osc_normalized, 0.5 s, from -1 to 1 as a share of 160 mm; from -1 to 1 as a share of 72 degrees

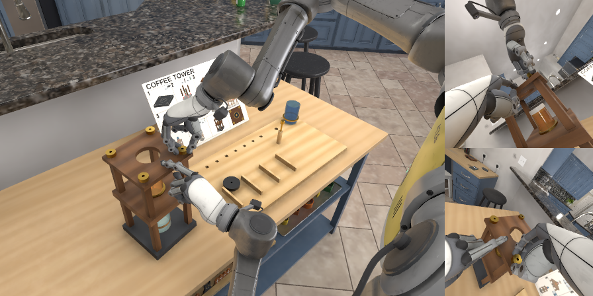R 594 17 320, -1 0 -100, 90 44 -1, 13, tips 16 36 133, 26 66 134, 6 65 133, -11 44 68. L 569 88 251, 87 6 -49, -49 -4 -87, 0, tips 27 -85 102, 30 -119 131, 5 -44 70, -11 -40 63. Base. Camera 186 463 836, 42 -64 -65, -83 -56 2

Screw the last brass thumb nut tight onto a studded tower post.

[-0.013, 0.018, -0.007, 0.000, -0.004, -0.829, 1.00, -0.017, -0.175, 0.098, 0.010, 0.080, 0.035, 0.002, 0.067, 0.036, 0.000, 0.000, -0.005, 0.000, 0.005, -0.001, 0.000, 0.000, 0.000, 1.00, 0.000, 0.000, 0.000, 0.000, 0.000, 0.000, 0.000, 0.000, 0.000, 0.000, 0.000, 0.000, 0.000, 0.000, 0.000]
